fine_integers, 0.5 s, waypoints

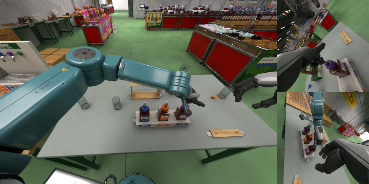R 436 -311 1094, 0 0 -100, 58 82 0, 30, tips 15 24 124, 24 69 126, 6 69 126. L 491 -148 970, 21 2 -98, -56 82 -10, 0, tips 65 -96 80, 23 -49 70, 5 -49 72. Base. Head 12 45. Camera 156 18 1340, 70 15 -70, 21 -98 0
43563,-31056,109356,-9499,-29930,-38,2971,1465,2436,12430,2397,6900,12568,601,6914,12561,49143,-14754,96963,-8737,28022,-630,0,6473,-9571,8005,2277,-4930,7022,518,-4920,7211,0,0,0,2102,7784

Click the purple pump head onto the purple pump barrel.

43680,-31105,109316,-9496,-29918,-40,2974,1480,2422,12430,2394,6907,12566,598,6920,12557,49121,-14663,96765,-8754,28112,-315,0,6467,-9569,8016,2179,-4835,7007,518,-4911,7381,7,3,0,2102,7784
